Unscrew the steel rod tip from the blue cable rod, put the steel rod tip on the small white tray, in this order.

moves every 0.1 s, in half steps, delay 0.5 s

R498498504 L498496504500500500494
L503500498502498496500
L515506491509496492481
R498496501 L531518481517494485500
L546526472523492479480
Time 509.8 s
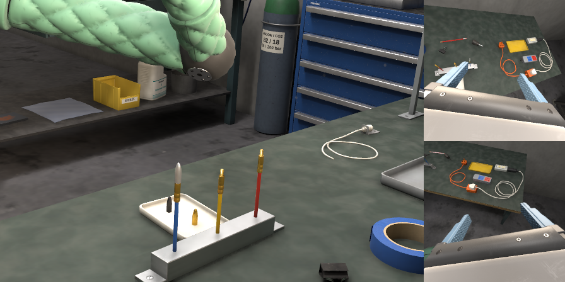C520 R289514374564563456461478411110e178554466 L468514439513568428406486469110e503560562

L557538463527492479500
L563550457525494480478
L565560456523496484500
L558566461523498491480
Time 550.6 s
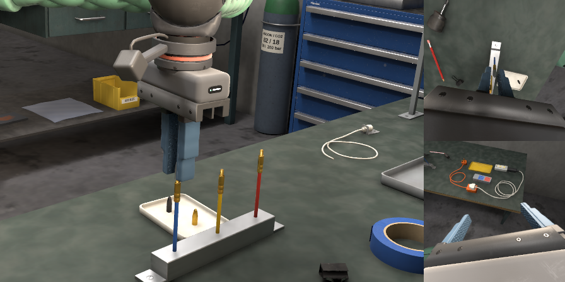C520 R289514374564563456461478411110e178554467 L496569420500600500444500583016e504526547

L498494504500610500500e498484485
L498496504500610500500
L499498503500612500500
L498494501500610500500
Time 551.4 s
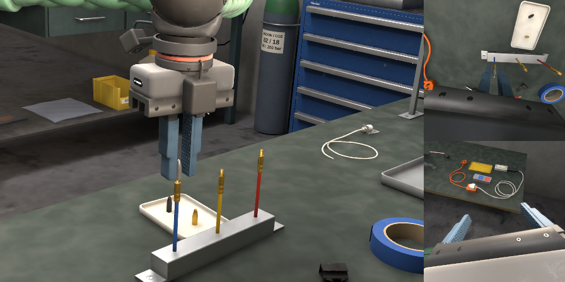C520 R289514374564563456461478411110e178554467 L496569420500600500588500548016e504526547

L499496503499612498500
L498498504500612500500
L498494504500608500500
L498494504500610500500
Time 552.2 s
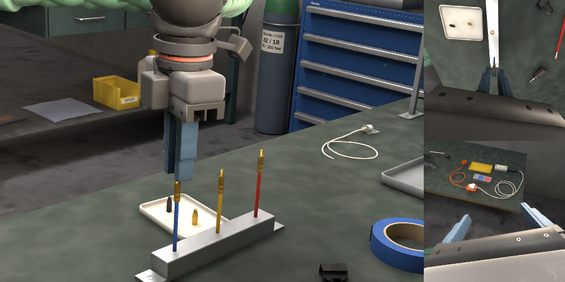C520 R289514374564563456461478411110e178554467 L496569420500600500539501408016e504526546

L497496502498610501500
L498496504499610498500
L498494504499604498484
L498496504500566500500
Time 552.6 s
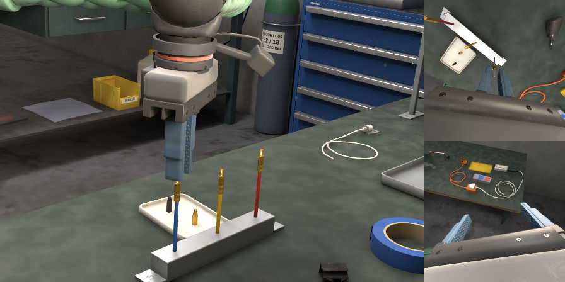C520 R289514374564563456461478411110e178554467 L496569420500600501458501409016e504526546

L499496503500522500500
L499496503500462500500
L499496503500414500500e499488487
L499496503500394500500
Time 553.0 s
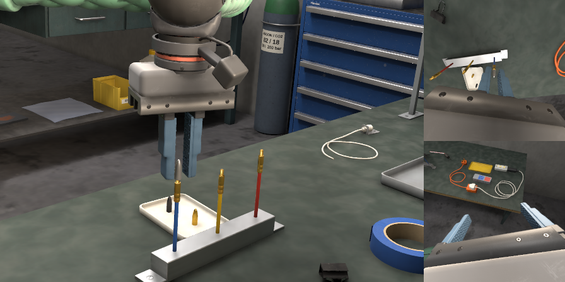C520 R289514374564563456461478411110e178554467 L496569420500600500405500469016e504526546

L498496504500390500500
L498496504500388500500
L498496504500390500500
L498496504500390500500
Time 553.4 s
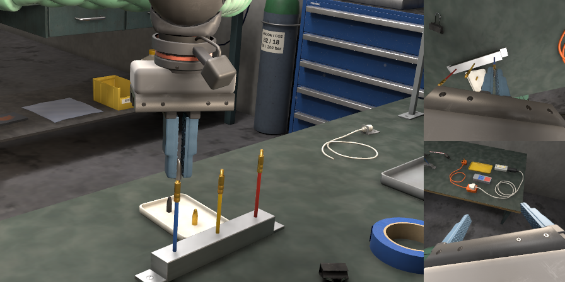C520 R289514374564563456461478411110e178554467 L496569420500600500405500468007e504526546

L497496502500390500500
L497496502500388500500
L498496501500390500500
L498496501500392500500
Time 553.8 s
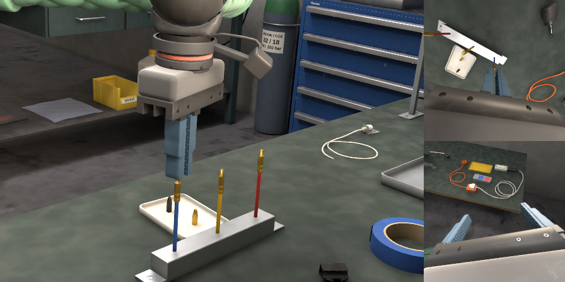C520 R289514374564563456461478411110e178554467 L496569420500600500460500409007e504527547

L498496501500390500500
L498496501500388500500e499490487
L498496501498390501500
L498496501500390500500
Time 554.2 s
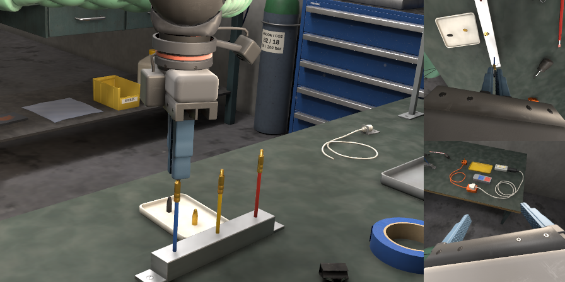C520 R289514374564563456461478411110e178554467 L496569420500600500541500409007e504526547

L498496501500392500500
L498496501499392498500
L498496501499388498500
L498496501498390501500
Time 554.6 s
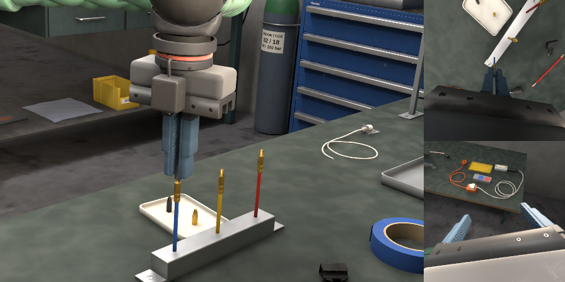C520 R289514374564563456461478411110e178554467 L496569420500600501595500469007e504526546

L498496501498388501500
L498496501499390498500
L498496501499390498500
L498496501498390501500
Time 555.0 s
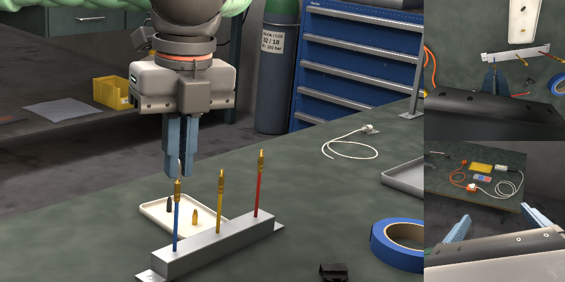C520 R289514374564563456461478411110e178554467 L496569420500600501587500549007e504526546

L499496503498388501500
L499496503499388498500
L499496503499390498500
L499496503500390500500e499486487
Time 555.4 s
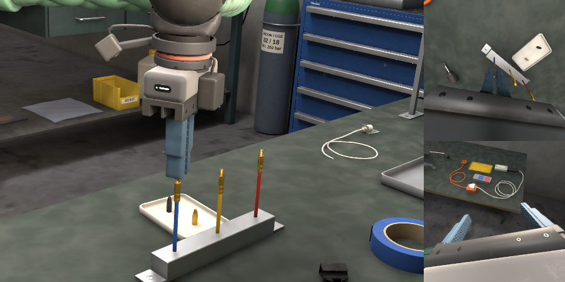C520 R289514374564563456461478411110e178554467 L496569420500600501523499597007e504526546

L499496503500396500500
L499496503500436500500
L499496503499478498500
hold
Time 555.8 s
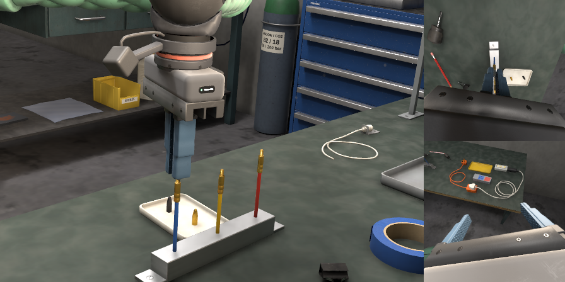C520 R289514374564563456461478411110e178554467 L496569420500600500444500583007e504526547

hold
L499496503500496500510
L499496503500502500509
L499496503500542500500
